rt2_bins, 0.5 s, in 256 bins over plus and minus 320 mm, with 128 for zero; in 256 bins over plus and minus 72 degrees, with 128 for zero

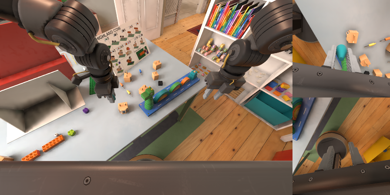R 402 -284 232, 0 1 -100, -7 -100 -1, 36. L 400 148 228, 0 0 -100, 100 6 0, 24. Base. Head 0 55. Camera 122 -1 623, 57 0 -82, 0 -100 0

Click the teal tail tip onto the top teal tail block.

0 128 128 128 128 128 128 171 128 125 129 128 128 125 255 128 128 128 128 128
